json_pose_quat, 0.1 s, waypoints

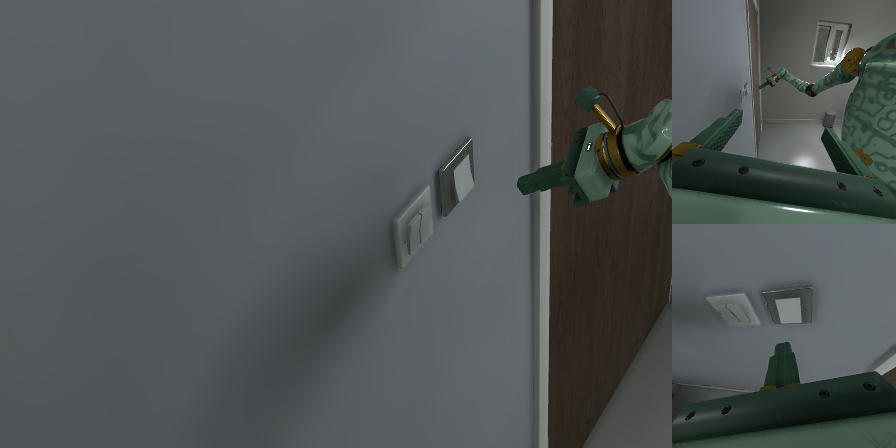R 393 -717 1263, 86 4 -51, 6 -100 1, 0. L 445 62 1413, -29 -95 -7, -94 30 -16, 110. Camera 87 378 2183, 37 -67 -65, -91 -39 -12
{"right": {"position": [0.393, -0.717, 1.263], "rotation": [0.010, -0.867, -0.027, -0.497], "gripper": 0.000}, "left": {"position": [0.445, 0.062, 1.413], "rotation": [0.514, 0.385, -0.621, 0.448], "gripper": 0.110}}

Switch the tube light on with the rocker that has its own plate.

{"right": {"position": [0.405, -0.718, 1.253], "rotation": [0.009, -0.867, -0.027, -0.497]}}
